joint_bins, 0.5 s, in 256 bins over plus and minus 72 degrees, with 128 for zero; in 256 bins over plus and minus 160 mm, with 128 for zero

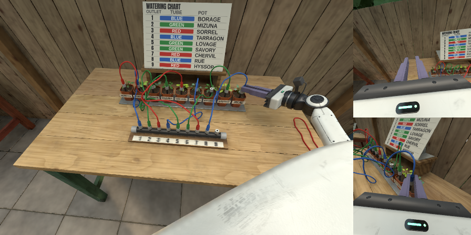R joints 169 138 -146 79 107 -51 -72, 507 -565 137, 93 25 -28, 25 -97 0, 13. L joints 95 50 -66 87 -104 51 -165, 698 218 505, 85 -39 -36, -42 -91 0, 24. Torso joints 405. Base. Head -25 49. Camera 139 -32 571, 59 -28 -75, -43 -90 0

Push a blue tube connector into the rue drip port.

127 127 129 130 127 128 131 1 128 128 128 128 128 128 128 48 128 128 128 128 128 128
